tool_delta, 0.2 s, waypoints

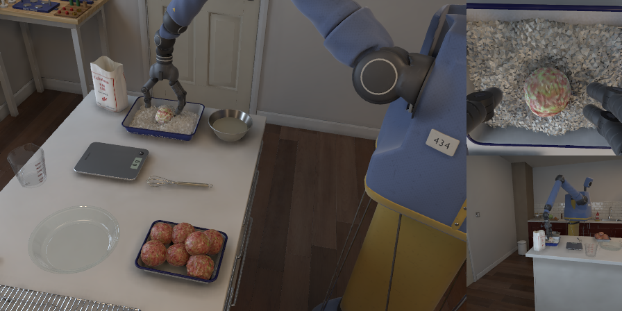R -217 913 1431, -3 99 -15, 98 1 -18, 103, tips 0 -64 176, 15 62 178, -15 62 178. Base. Camera 1890, 4 62 78, 100 -6 0

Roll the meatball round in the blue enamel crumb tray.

R498501497500517507501t500500500i500500500m500500500 B500500500
